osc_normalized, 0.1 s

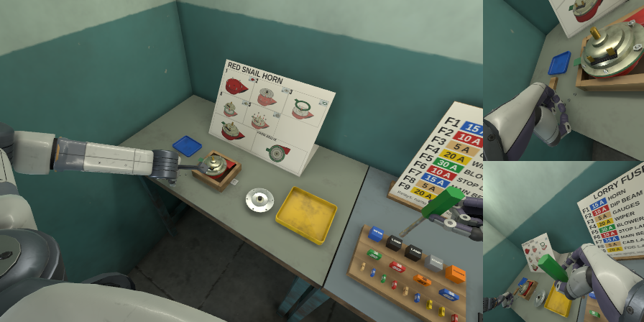R 475 -220 261, 8 95 -31, 100 -8 0, 11, tips 15 28 124, 15 64 125, 7 45 63, -10 43 56, -22 42 51. L 465 442 16, -10 18 -98, -86 -51 0, 0, tips 17 -35 106, 19 -53 108, 6 -44 67, -10 -42 60, -22 -40 54. Base. Head 24 48. Camera 123 32 645, 61 27 -74, 41 -91 0

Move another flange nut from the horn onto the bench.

[0.000, 0.000, 0.000, 0.000, 0.000, 0.000, 1.00, 0.000, 0.000, 0.000, 0.000, 0.000, 0.000, 0.000, 0.000, 0.000, 0.000, 0.000, 0.000, 0.000, 0.000, 0.000, 0.003, 0.001, -0.023, -0.006, -0.005, 0.020, 0.99, -0.006, 0.007, 0.002, 0.000, 0.000, 0.000, 0.000, 0.000, 0.000, 0.000, 0.000, 0.000, 0.000, 0.000, 0.000, 0.000, 0.000, 0.000, 0.000, 0.000]
